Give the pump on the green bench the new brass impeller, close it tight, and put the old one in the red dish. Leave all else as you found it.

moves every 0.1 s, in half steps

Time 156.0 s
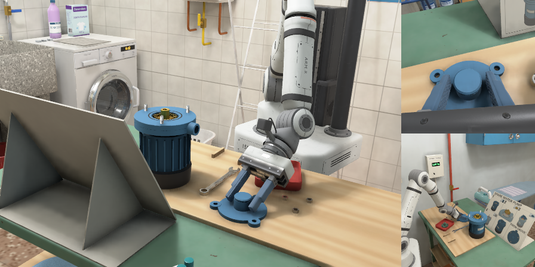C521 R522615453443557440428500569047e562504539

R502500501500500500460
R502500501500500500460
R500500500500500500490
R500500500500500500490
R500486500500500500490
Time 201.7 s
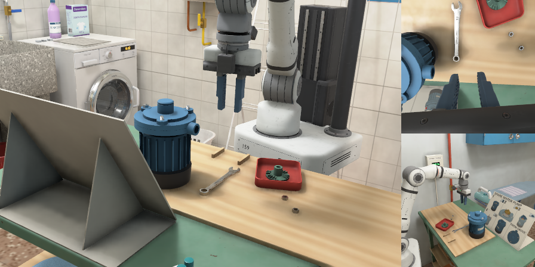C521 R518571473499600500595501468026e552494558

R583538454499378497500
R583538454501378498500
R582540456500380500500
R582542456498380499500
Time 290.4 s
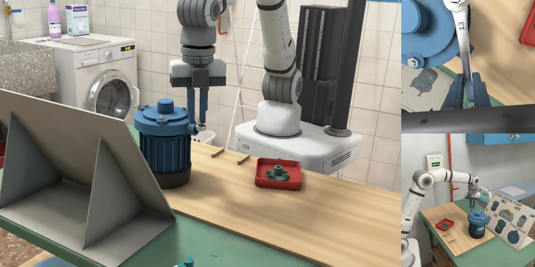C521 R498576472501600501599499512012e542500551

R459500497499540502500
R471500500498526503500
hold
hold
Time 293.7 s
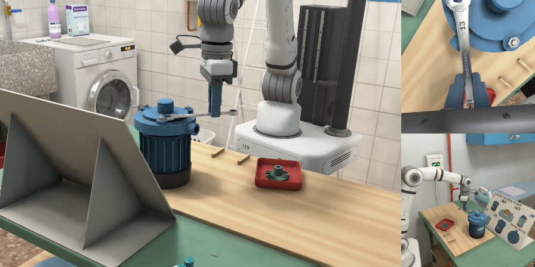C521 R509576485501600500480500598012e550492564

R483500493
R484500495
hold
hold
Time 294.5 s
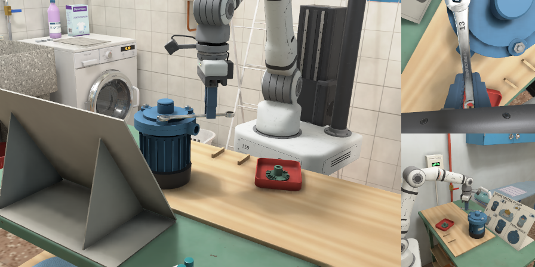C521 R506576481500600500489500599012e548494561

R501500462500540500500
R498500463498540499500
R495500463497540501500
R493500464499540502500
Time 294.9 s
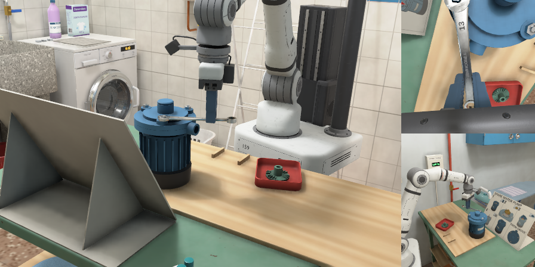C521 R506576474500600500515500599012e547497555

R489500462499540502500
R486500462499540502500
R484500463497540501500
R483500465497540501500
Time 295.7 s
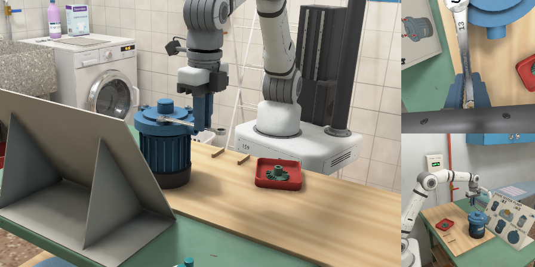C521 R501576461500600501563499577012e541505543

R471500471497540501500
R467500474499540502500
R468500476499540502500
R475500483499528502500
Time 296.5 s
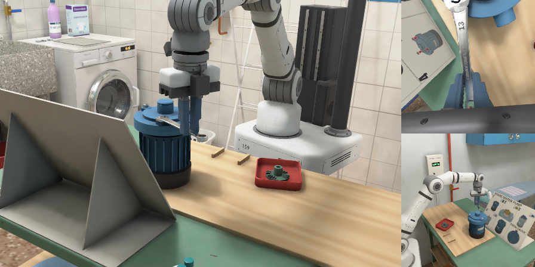C521 R495576455500600501584499555012e537511537

R510500507499486502500
R517500504499486502500
R520498494
R520494487
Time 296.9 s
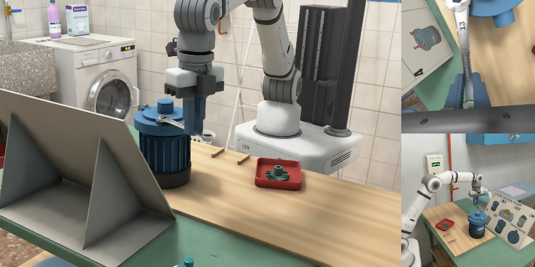C521 R498577455499600500579501561012e539509539

R522488485501502498500
R518472488
R512456493500506500500
R497448508500532500500
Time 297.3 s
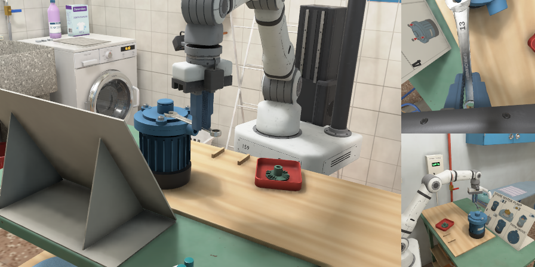C521 R501572453500600500580500560012e540510537

R483454522500562500500
R460470550500584500500
R442486574500594500500
R433494590500598500500
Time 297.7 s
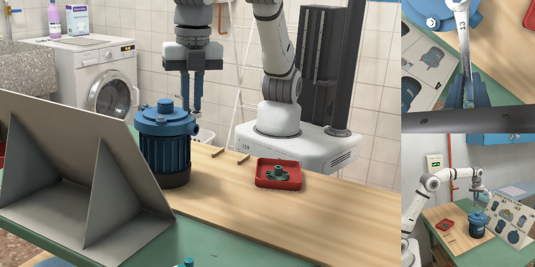C521 R494565462500600500599500511012e539506544

R431498594500598500500
R431500591502598501500
R431498591502598501500
R431498591503600499500
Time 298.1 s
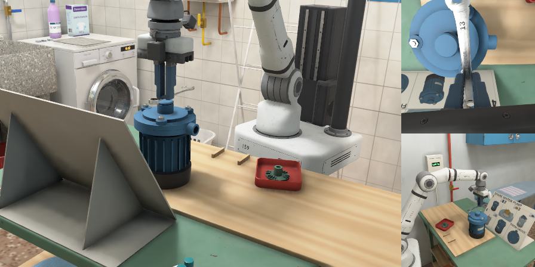C521 R480565480500600500584500445012e536501554

R431498591501600498500
R431500591500600500500
R431500591502600501500
R431498591502600501500
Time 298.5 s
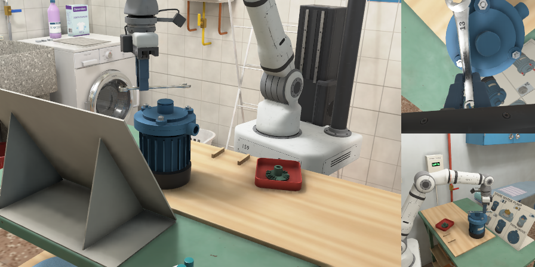C521 R467565496500600499537499407012e532498563

R431498591502602501500
R431500591500602500500
R434506589500600500500
R447528570500594500500
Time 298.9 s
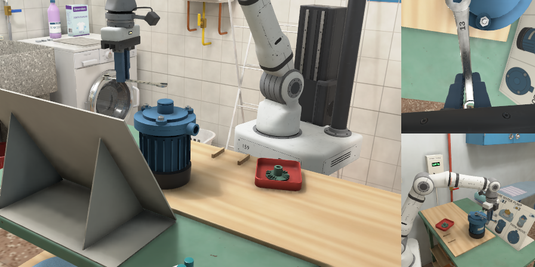C521 R451565516500600499459500409012e527498569

R464550548503586499500
R483556522503558499500
R494546508502530501500
R502524501
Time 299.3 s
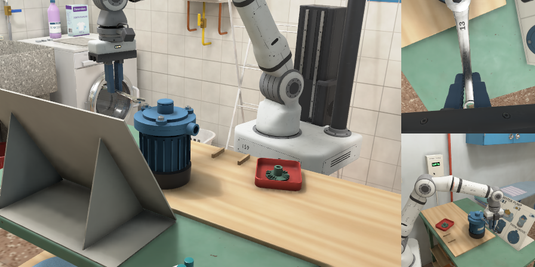C521 R446575523500600501424501435012e524499570

hold
R501500498
hold
hold
R505500496498502499500
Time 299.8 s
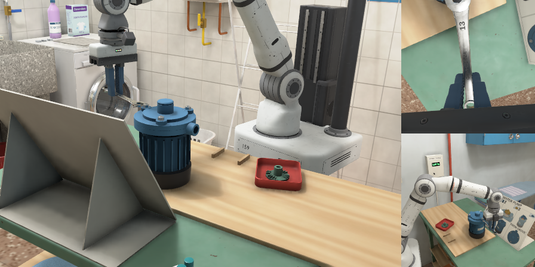C521 R446577523500600501424500435012e524499570

R511500495
R514498493
R515498491
R515498488
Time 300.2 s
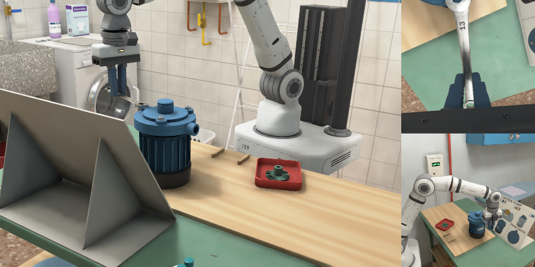C521 R449577521500600500423500436012e525499570

R514498490
hold
hold
hold
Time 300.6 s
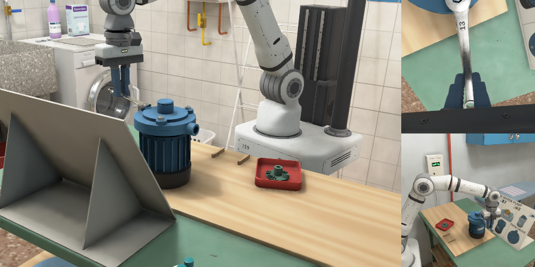C521 R450576520500600500423500436012e526498570

R512500508500516500500
R523500515500530500500
R528498519499538502500
R531498518500538500500
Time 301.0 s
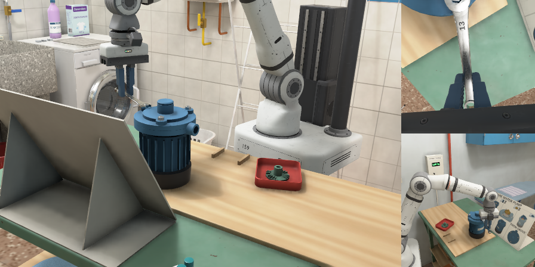C521 R454577523500600500414499449012e530496572

R532498516501538498500
R534498513501540498500
R536498511499540497500
R537498510498540499500
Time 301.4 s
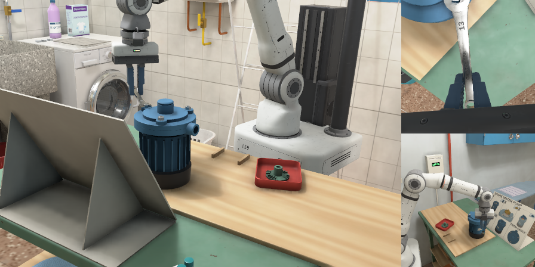C521 R460577526499600500404499473012e535493575

R536498507498538499500
R537498505499538497500
R539498502499540497500
R539498499499540497500
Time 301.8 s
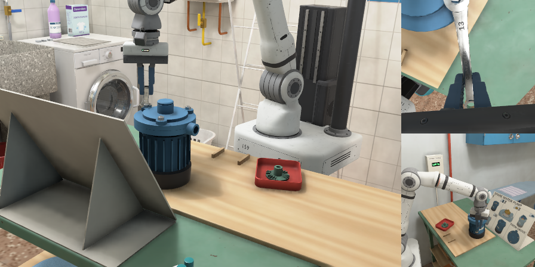C521 R467577527499600500400499498012e540491578

R540498498499540497500
R539498495499540497500
R539498492499540497500
R538498489499540497500
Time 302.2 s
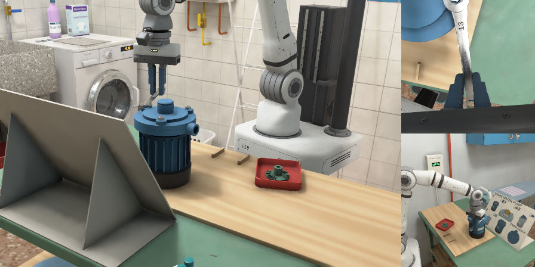C521 R474577526499600500403499524012e545489580

R538498486499540497500
R536498485498538499500
R525498488498526499500
hold
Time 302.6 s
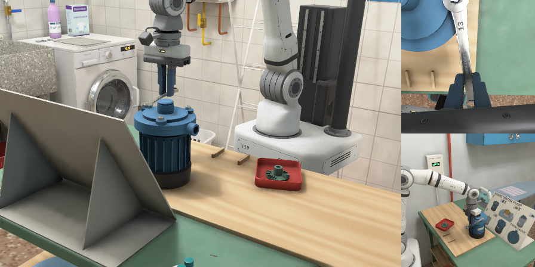C521 R479577525499600500411499545012e548488581

hold
hold
R496500499498494499500
R491500503498486499500
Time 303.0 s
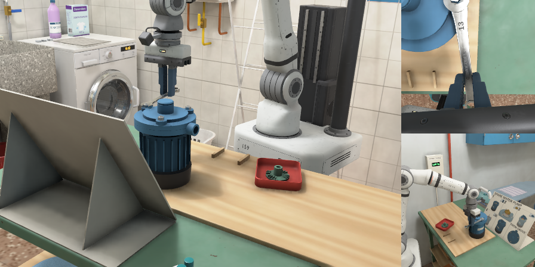C521 R479577525500600500410500544012e548488581

R490500512500486500500
R495498518500494500500
R502494526
R502488526
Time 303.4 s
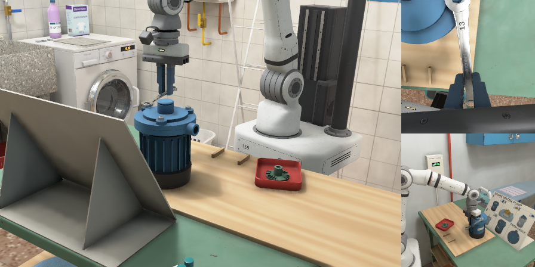C521 R478576528500600499408500539012e548488582

R503472521
R501454513500494500500
R502446504500464500500
R505446496500432500500
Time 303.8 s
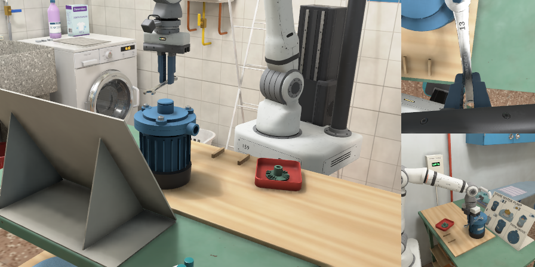C521 R479569531500600499405500531012e551487585

R518454476500408500500
R535464454500396500500
R550476435500390500500
R558486426500388500500
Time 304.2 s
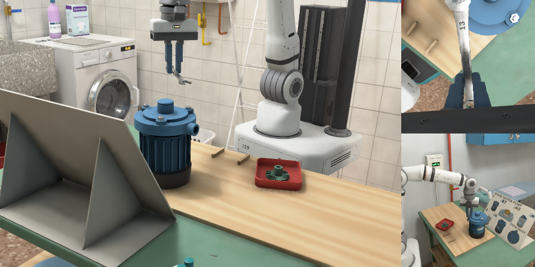C521 R485561523500600500407500463012e553487584

R561492423500388500500
R561496423498386499500
R560500424499386497500
R560502424499388497500
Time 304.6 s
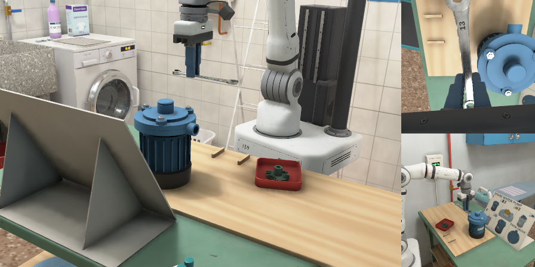C521 R497560508500600500462500408012e554487580

R560510424498390499500
R558518426498390499500
R555532431500392500500
R550544435500396500500
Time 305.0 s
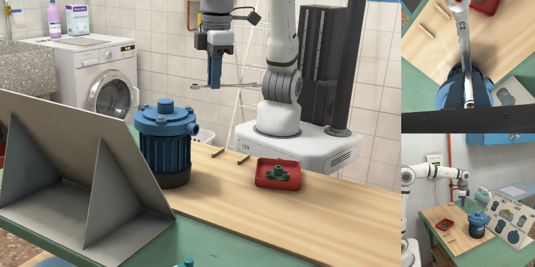C521 R509564493500600501537501407012e554489572

R544562445498408499500
R537578455499428497500
R525594469498458499500
R516604479500484500500
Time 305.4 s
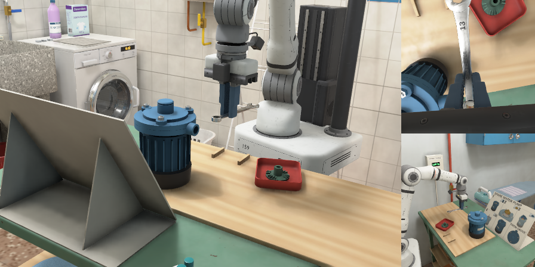C521 R517579483500600501578500437012e553492564

R507608493
R503610499
R499610502
R499606502
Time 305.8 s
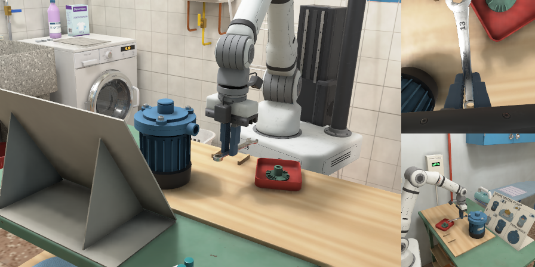C521 R518599482500600501579500438012e550496555

R500592500
R502574501
R502552501
R500534500
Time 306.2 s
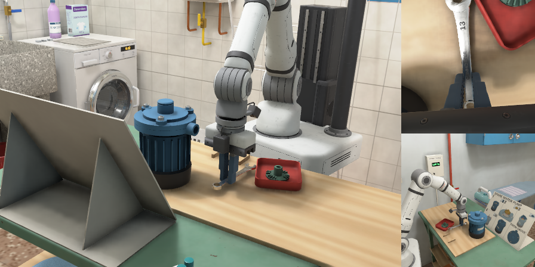C521 R518618482500600501578500438012e547500548

R500516500
hold
hold
R499500502500500500518
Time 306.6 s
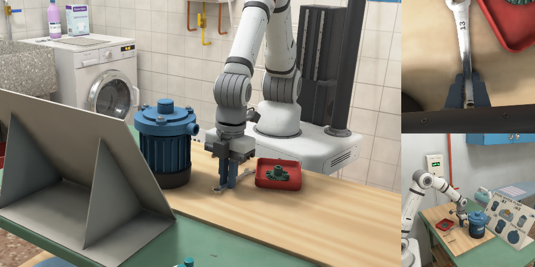C521 R518620482500600500578500438012e546501547

hold
R500500500
hold
hold
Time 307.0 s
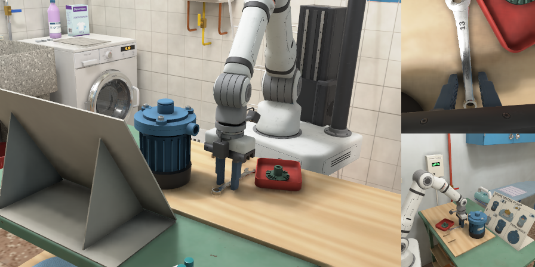C521 R518620482500600501578500438030e546501547

hold
R500496500
R500474500
R500446500
R500414500
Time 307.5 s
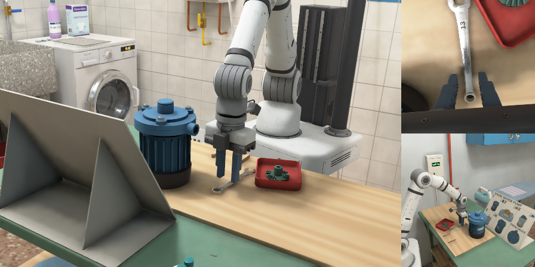C521 R518613482500600500578500438030e547500550

R500396500
R500386500
R500384500
R500384500
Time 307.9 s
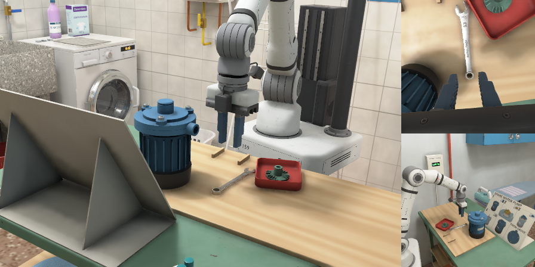C521 R518590482500600500578500438030e551494559

R500384500
R500384500
R500384500
R500388500
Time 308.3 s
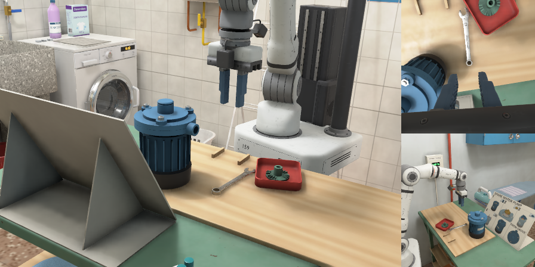C521 R518566482500600500578500438030e554491565

R500394500
R498414499
R498438499
R500468500
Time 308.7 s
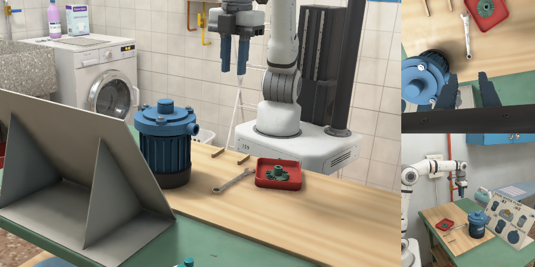C521 R518550482500600500578500438030e555490567

hold
hold
hold
R500500500500500500540
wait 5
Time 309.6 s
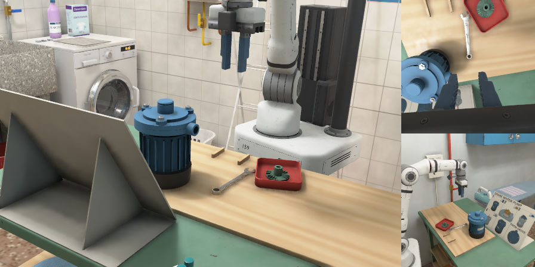C521 R518550482500600500578500438030e555490567

hold
hold
hold
hold
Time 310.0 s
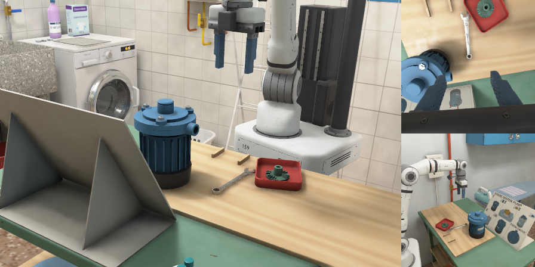C521 R518550482500600500578500438069e555490567

hold
hold
hold
hold
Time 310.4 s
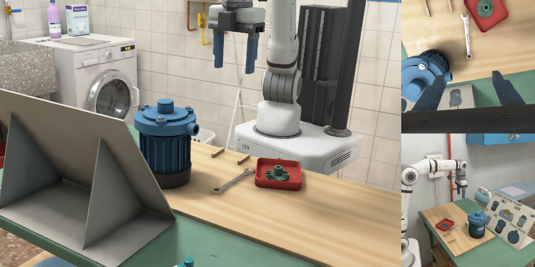C521 R518550482500600500578500438070e555490567

hold
hold
hold
hold
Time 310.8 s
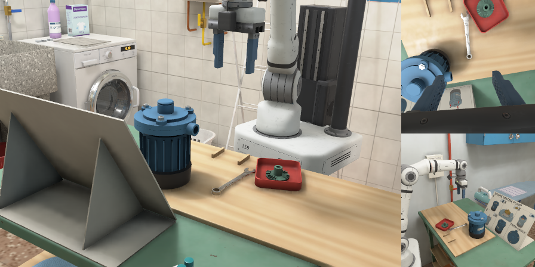C521 R518550482500600500578500438070e555490567

done
